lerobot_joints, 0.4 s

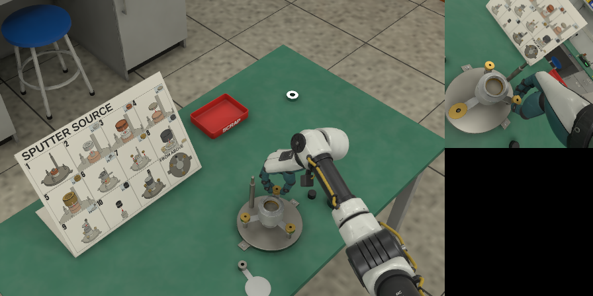R joints 43 35 50 52 -72 -49, 570 -494 71, 0 0 -100, 91 42 0, 16, tips 16 31 124, 23 61 125, 6 62 126, -10 42 57, -22 41 51. Torso joints 392. Base. Camera 38 185 1166, 49 -45 -74, -68 -73 -1
{"j1.pos": 43.5, "j2.pos": 34.9, "j3.pos": 50.0, "j4.pos": 52.4, "j5.pos": -72.1, "j6.pos": -48.9, "grip.pos": 17, "thumb_x.pos": 15.7, "thumb_y.pos": 30.8, "thumb_z.pos": 124.5, "index_x.pos": 23.2, "index_y.pos": 61.0, "index_z.pos": 125.4, "middle_x.pos": 6.4, "middle_y.pos": 62.3, "middle_z.pos": 126.0, "ring_x.pos": -10.3, "ring_y.pos": 42.1, "ring_z.pos": 56.6, "little_x.pos": -21.7, "little_y.pos": 41.1, "little_z.pos": 51.4, "t1.pos": 391.7, "forward.pos": 0.0, "left.pos": 0.0, "turn_left.pos": 0.0}

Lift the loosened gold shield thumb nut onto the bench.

{"j1.pos": 36.4, "j2.pos": 38.5, "j3.pos": 60.9, "j4.pos": 54.4, "j5.pos": -72.4, "j6.pos": -39.9, "grip.pos": 1, "thumb_x.pos": 15.8, "thumb_y.pos": 47.8, "thumb_z.pos": 118.5, "index_x.pos": 22.8, "index_y.pos": 54.1, "index_z.pos": 122.5, "middle_x.pos": 5.8, "middle_y.pos": 52.7, "middle_z.pos": 121.9, "ring_x.pos": -10.2, "ring_y.pos": 42.8, "ring_z.pos": 55.9, "little_x.pos": -21.1, "little_y.pos": 40.8, "little_z.pos": 51.5, "t1.pos": 391.7, "forward.pos": 0.2, "left.pos": -0.1, "turn_left.pos": 0.0}
